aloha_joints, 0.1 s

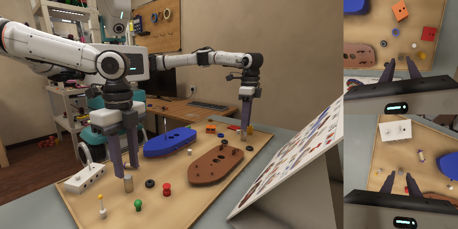R joints 113 44 -122 97 -75 73 -142, 484 -248 903, 0 0 -100, -15 99 0, 40. L joints 96 28 -103 56 -79 85 -145, 607 256 903, 0 0 -100, -15 99 0, 40. Torso joints 337. Base. Camera 837 -449 1161, -65 70 -29, 74 67 -3
[1.678, 0.493, -1.804, 0.973, -1.387, 1.477, -2.537, 0.31, 1.975, 0.768, -2.130, 1.697, -1.306, 1.275, -2.480, 0.31, 0.337, 0.000, 0.000, 0.000]

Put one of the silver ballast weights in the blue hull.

[1.679, 0.493, -1.804, 0.973, -1.387, 1.478, -2.537, 0.31, 1.958, 0.767, -2.133, 1.696, -1.318, 1.260, -2.477, 0.31, 0.337, 0.000, 0.000, 0.000]
